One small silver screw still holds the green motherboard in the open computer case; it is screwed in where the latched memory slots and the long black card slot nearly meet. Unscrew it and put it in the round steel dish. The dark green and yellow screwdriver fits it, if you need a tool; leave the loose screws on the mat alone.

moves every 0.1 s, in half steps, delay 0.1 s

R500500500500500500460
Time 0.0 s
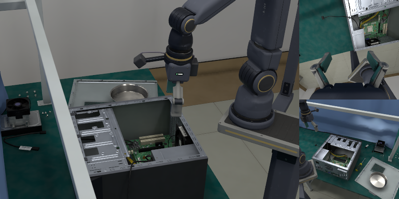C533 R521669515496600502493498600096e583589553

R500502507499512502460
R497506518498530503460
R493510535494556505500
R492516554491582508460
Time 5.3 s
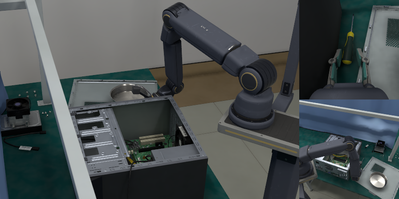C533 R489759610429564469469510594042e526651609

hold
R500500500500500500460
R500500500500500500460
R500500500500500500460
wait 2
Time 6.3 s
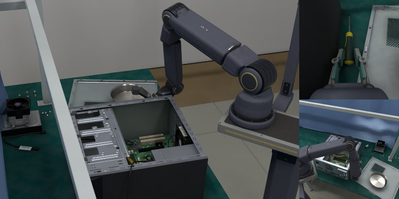C533 R489759610429564470469510595029e526650609

hold
R498488506
R496470515
R494444528
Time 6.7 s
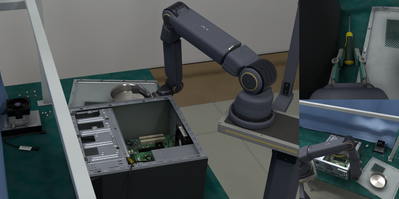C533 R489756612429564470469510595029e527648609

R491422538500498500500e511440483
R491408541507490498500
R491408538514478495500
R496418532522468491500
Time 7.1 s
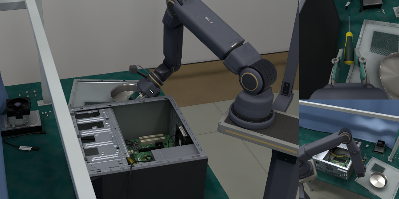C533 R487738620433567468462506592029e529633603

R501430526526462489500
R504442518528460489500
R505452514528458489500
R503456512528458489500
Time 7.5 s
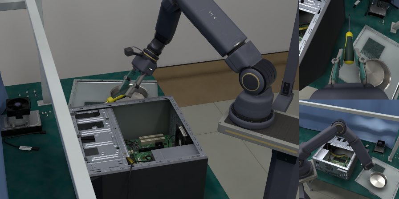C533 R488725624448578466439494579029e530625597

R506456512528458486500
R506456512530458487500
R506458512528458489500
R506458512528458489500e493482462
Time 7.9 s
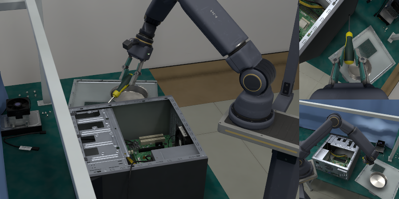C533 R489714627468591472414485549029e529618588

R505456514530458487500
R505456514528460486500
R505456514527460488500
R506456512528458489500
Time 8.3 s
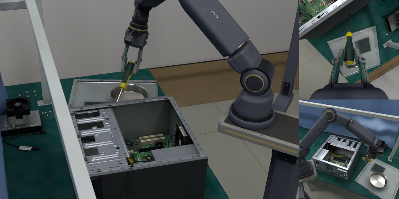C533 R490706630483597483403486521029e529615581

R504456511530458487500
R504456511530458487500
R505458506527460488500
R511466486520470490500
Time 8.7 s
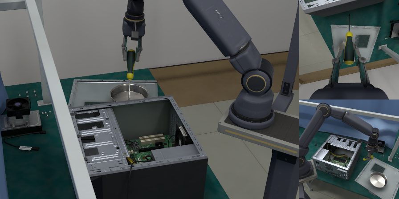C533 R491695632495600504402496483029e531609572

R515478464515480494500
R514488455507490498500
R512494454497496498500
R515484451484500495500
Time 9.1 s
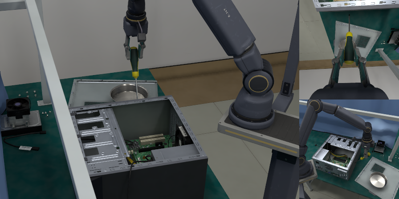C533 R494692625497599510404500473029e535604565

R515474444472502491500
R515474441467500490500
R514480445469500491500
R509488462479500494500
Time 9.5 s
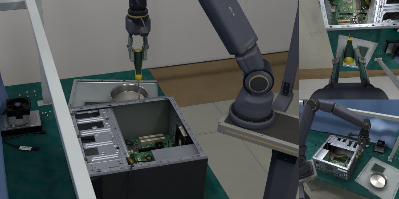C533 R498687611503599489404500473028e539602564

R506494479487500498500
hold
hold
hold
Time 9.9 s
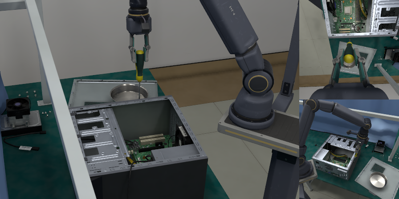C533 R499686609504598483404500473026e539602564

R500490500501512498500
R497476500504526495500
R498458503505540494500
R495442504506552492500e503496482
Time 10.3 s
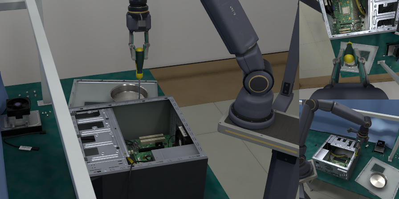C533 R498682609504599484401502486026e540601563

R494434498506558492500
R495436484508560493500
R497458448511560496500
R498482413512560497500
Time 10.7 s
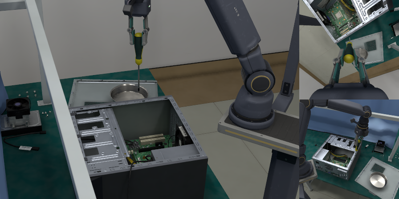C533 R497669606503599488405506531026e543599559

R499498396514560498500
R499508399513560500500
R499530416510560500500e550484488
R499552439507560500500e525492504
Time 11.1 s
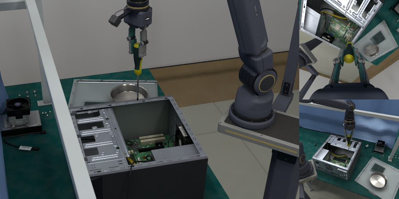C533 R497669585501600498428502569026e557593548

R500566467503562502500e494502501
R498574493499562502500e470510490
R496576499500560500500
R498574503500560500500
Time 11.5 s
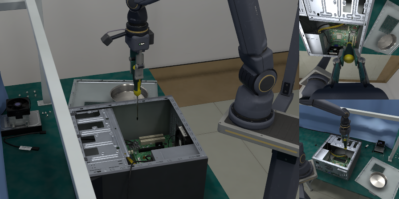C533 R497685579500600500467500594025e556593547

R499572504500560500500
R498568506500560500500
R500558503502560501500
R502550501502560501500e461526475
